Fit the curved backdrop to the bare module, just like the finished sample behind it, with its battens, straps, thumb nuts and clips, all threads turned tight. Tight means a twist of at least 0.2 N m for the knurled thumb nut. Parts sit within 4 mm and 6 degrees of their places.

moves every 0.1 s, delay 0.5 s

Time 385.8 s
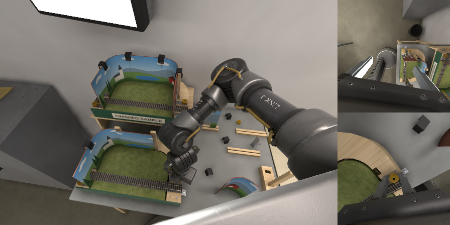C552 R509674299500600500593500462031e544578342 L386570272500600501534499594110e356500218 E486552

R500500500500438500500
R500500500500439501500e504503500
R500500500500439500500
R501500500500440500500
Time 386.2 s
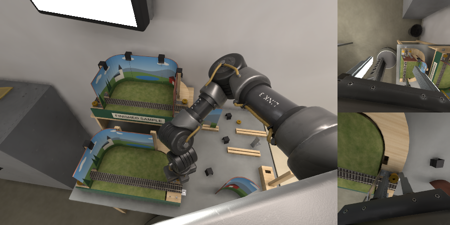C552 R509674299500600500587500548031e542575342 L386570272500600501534499594110e356500218 E486552

R500499500500439500500e499497501
R500500500500439500500e505505500
R500500500500439500500
R500500500500439500500
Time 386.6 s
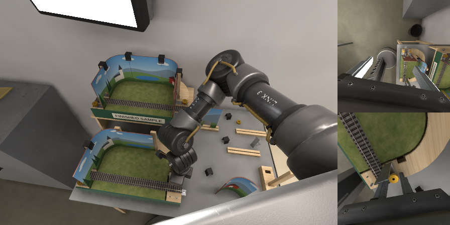C552 R509674300500600500517500598031e541573342 L386570272500600501534499594110e356500218 E486552

R501500500500438500500
R500500499500439500500
R500500500500443500469
R500500500500464500500
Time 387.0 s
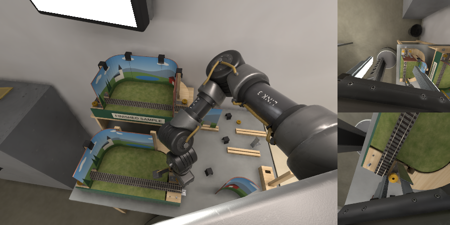C552 R509674300500600500435500576031e541574342 L386570272500600501534499594110e356500218 E486552

R500500500500486500500
hold
R500500500500504500500e499499500
R500500500500525500500e502500501
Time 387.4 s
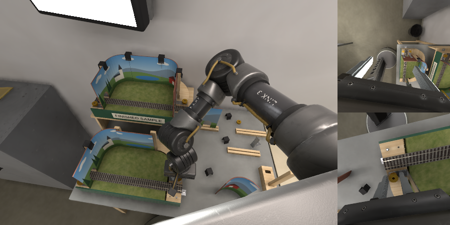C552 R509674299500600500400500497031e540572342 L386570272500600501534499594110e356500218 E486552

R500500500500547500500
R500500500500558500500
R500500500500561501500
R499500500500562501500e506506500
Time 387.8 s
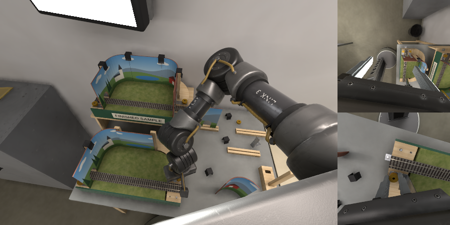C552 R509674299500600500406500466024e539571342 L386570272500600501534499594110e356500218 E486552

R499500500500562500500
R499500500500561500500
R499500500500561500500
R499500500500562500500
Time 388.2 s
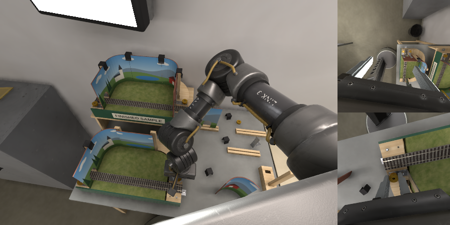C552 R509674300500600500402500521024e540573342 L386570272500600501534499594110e356500218 E486552

R499500500500561501500e505505499
R499500501500562501500
R499500501500561500500
R499500501500561500500
